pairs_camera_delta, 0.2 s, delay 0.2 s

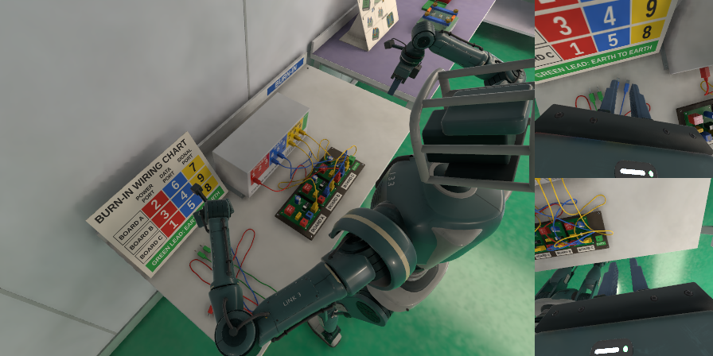R 447 -316 1091, -8 52 85, 54 -69 47, 22. L -182 116 995, -25 14 96, 88 -38 28, 22. Base. Camera 1055, 1 -57 -82

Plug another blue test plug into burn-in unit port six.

R: position x=+0 y=+0 z=+0 | L: position x=+0 y=+50 z=+69 rotation rx=+0.0 ry=-0.2 rz=+0.2 | base forward=+0 left=+0 turn_left=+0.0
